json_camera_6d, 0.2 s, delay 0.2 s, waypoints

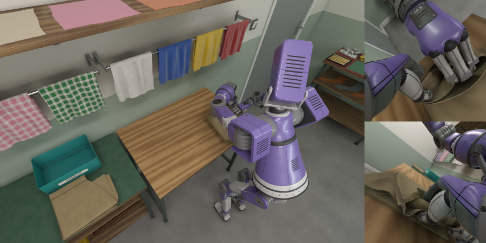R 418 -40 1391, -46 75 48, -75 -3 -67, 25, tips 15 26 125, 21 66 125, 4 67 125, -13 67 122. L 371 -101 1442, -35 74 57, -80 8 -59, 24, tips 15 -27 125, 21 -66 125, 4 -66 125, -12 -66 121. Base. Camera 1052, 2 -66 -75
{"right": {"position": [0.418, -0.040, 1.391], "rotation": [0.484, 0.662, -0.572, -0.746, -0.030, -0.665], "gripper": 0.025, "thumb": [0.015, 0.026, 0.125], "index": [0.021, 0.066, 0.125], "middle": [0.004, 0.067, 0.125], "ring": [-0.013, 0.067, 0.122]}, "left": {"position": [0.371, -0.101, 1.442], "rotation": [0.486, 0.664, -0.568, -0.801, 0.078, -0.593], "gripper": 0.024, "thumb": [0.015, -0.027, 0.125], "index": [0.021, -0.066, 0.125], "middle": [0.004, -0.066, 0.125], "ring": [-0.012, -0.066, 0.121]}, "base": [0.000, 0.000, 0.000]}

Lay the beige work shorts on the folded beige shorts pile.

{"right": {"position": [0.429, -0.050, 1.389], "rotation": [0.484, 0.663, -0.572, -0.747, -0.028, -0.665], "gripper": 0.027, "thumb": [0.015, 0.025, 0.124], "index": [0.021, 0.068, 0.125], "middle": [0.004, 0.068, 0.125], "ring": [-0.013, 0.068, 0.122]}, "left": {"position": [0.380, -0.110, 1.439], "rotation": [0.486, 0.665, -0.568, -0.822, 0.127, -0.555], "gripper": 0.026, "thumb": [0.015, -0.026, 0.125], "index": [0.021, -0.067, 0.125], "middle": [0.004, -0.067, 0.125], "ring": [-0.012, -0.068, 0.121]}, "base": [0.000, -0.001, 0.000]}
